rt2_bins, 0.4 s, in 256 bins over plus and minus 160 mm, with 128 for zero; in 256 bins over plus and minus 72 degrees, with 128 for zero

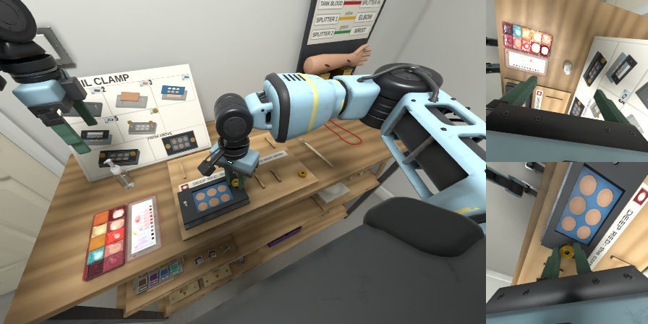R 457 -128 61, 0 0 -100, 76 64 0, 25. L 628 174 208, -1 1 -100, 100 4 -1, 110. Base. Head -24 46. Camera 193 -33 434, 63 -28 -72, -41 -91 0

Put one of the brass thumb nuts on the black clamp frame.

0 128 128 128 128 128 46 221 128 128 128 128 128 128 0 128 128 128 128 128
